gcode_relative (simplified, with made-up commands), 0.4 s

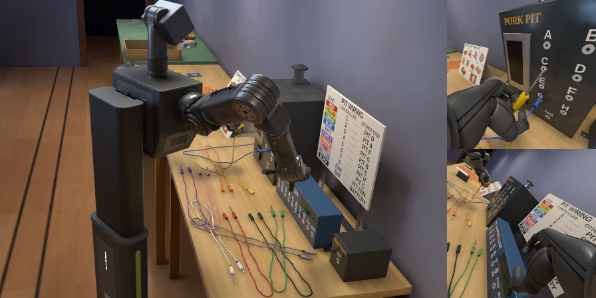R 300 -401 247, 31 14 -94, 85 40 34, 13, tips 14 22 91, 14 58 91, 6 37 62, -9 34 56, -18 33 50. L 528 67 203, 30 -55 -78, -88 -47 -1, 0, tips 14 -34 90, 17 -42 91, 6 -37 57, -9 -35 51, -18 -34 45. Base. Camera -834 -1218 994, 64 65 -42, 73 -68 5

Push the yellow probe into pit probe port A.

T1 G91 G1 X0.0 Y0.0 Z0.0 A0.0 B0.0 C0.0 S13.3
T2 G91 G1 X2.6 Y-27.3 Z-69.5 A13.7 B5.3 C-10.1 S0.0
